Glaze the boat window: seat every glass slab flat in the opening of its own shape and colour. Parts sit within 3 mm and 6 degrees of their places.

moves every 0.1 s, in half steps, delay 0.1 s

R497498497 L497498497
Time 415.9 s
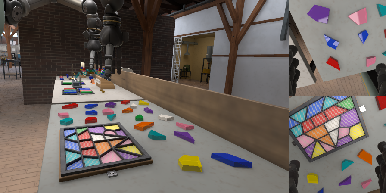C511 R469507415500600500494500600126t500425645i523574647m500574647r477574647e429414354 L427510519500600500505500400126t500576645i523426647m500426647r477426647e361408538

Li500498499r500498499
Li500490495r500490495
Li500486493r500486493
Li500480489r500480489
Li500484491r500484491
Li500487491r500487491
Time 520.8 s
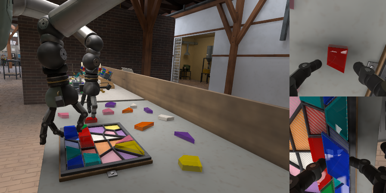C511 R441554391516598507411518459033t500474644i523577645m500524646r477578645e490442380 L439559461499600504548504412053t500536645i523397629m500465646r477398629e393447498

R502520496 L494526499500504500500
R499520497 L496528498t500498500m500502500
R499518497 L498520499t500495500m500505500
R501514498t500508498m500488496 L499510497t500491500m500508500
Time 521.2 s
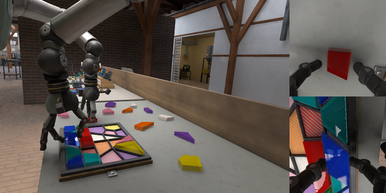C511 R442559391516598508410518460033t500474644i523577645m500524646r477578645e490446380 L438565461498600504546504411052t500535645i523397629m500466646r477398629e393450498

R500508496t500503499m500496499 L500504496t500489500m500511500
R498502495t500499500m500501500 Lt500498500m500503500
Lt500495498i500502501m500508498r500502502
Rt500499500m500501500 Lt500492497i500505504m500512496r500506505
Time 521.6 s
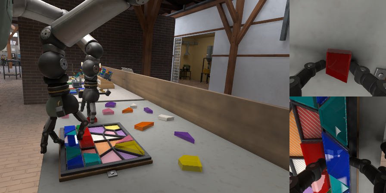C511 R442560391516598508410518460036t500472645i523577645m500526646r477578645e490448380 L438566461498600504546504411037t500528645i523397629m500473647r477398629e394452498

R500498500t500499500 Lt500489497i500506505m500516495
R503498499t500497500i500502499m500504500r500502499 Li500506505m500514496r500506505
R503498499t500493500i500509495m500507500r500509495 Lt500489498i500506505m500515496r500506505
Ri500514492m500507500r500517491 Li500506505r500506505
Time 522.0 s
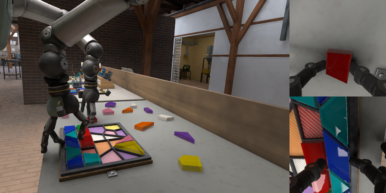C511 R442560391516598508410518460039t500471645i523578645m500528646r477578645e490448380 L438566461498600504546504411033t500526644i523404634m500475646r477404634e394452498

R499498497i500518489m500506500r500517490 Li500507505r500507505
Ri500515491r500513492
Ri500509494m500504501r500510492
Ri500507495 Li500504502r500502501
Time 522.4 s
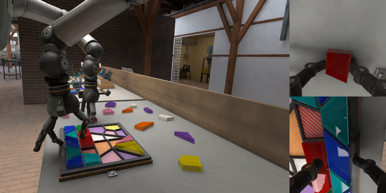C511 R442560392516598508410518460050t500465645i523597633m500533646r477597634e491448380 L438566461498600504546504411033t500526645i523411640m500475646r477411640e394452498

Li500504502r500502501
R500502496m500503501r500504496 Li500504502r500503502
Ri500501499r500504496 Li500505502r500504502
Rm500504501
Li500505502r500502501
Li500504502r500502501
R500496496 L499490497r500503501
